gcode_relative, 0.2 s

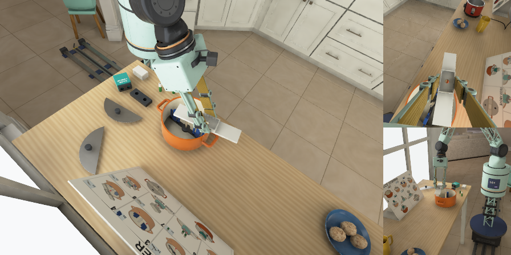R 687 -423 1059, 47 11 -87, 23 -97 0, 47. Base. Camera 794 -729 1539, -23 45 -86, 78 61 12

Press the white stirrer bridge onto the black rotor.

G91 G1 X-37.1 Y9.1 Z6.2 A-0.1 B0.1 C-8.7 S37.5
